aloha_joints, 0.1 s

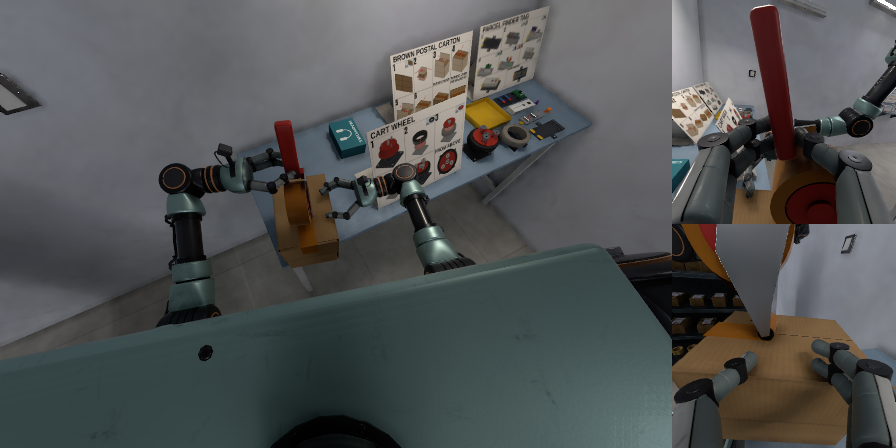R joints 11 6 74 82 -91 -14, 474 -59 204, 0 97 -24, 99 4 14, 59, tips 0 -38 146, 12 38 147, -12 38 147. L joints 12 4 96 95 -92 23, 468 25 388, -4 -100 1, -100 4 9, 17, tips 0 18 145, 12 -18 146, -12 -14 145. Torso joints 894. Base. Camera 112 -13 814, 42 -8 -90, -19 -98 0
[0.213, 0.070, 1.671, 1.664, -1.597, 0.402, 0.13, 0.000, 0.018, 0.145, 0.012, -0.018, 0.146, -0.012, -0.014, 0.145, 0.199, 0.108, 1.285, 1.431, -1.584, -0.238, 0.47, 0.000, -0.038, 0.146, 0.012, 0.038, 0.147, -0.012, 0.038, 0.147, 0.894, 0.000, 0.000, 0.000]

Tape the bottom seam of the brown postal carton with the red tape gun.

[0.168, 0.081, 1.722, 1.658, -1.562, 0.409, 0.01, 0.000, -0.005, 0.134, 0.012, 0.002, 0.137, -0.012, -0.004, 0.141, 0.210, 0.102, 1.262, 1.406, -1.612, -0.268, 0.53, 0.000, -0.046, 0.146, 0.012, 0.038, 0.147, -0.012, 0.039, 0.147, 0.893, 0.005, 0.014, -0.028]
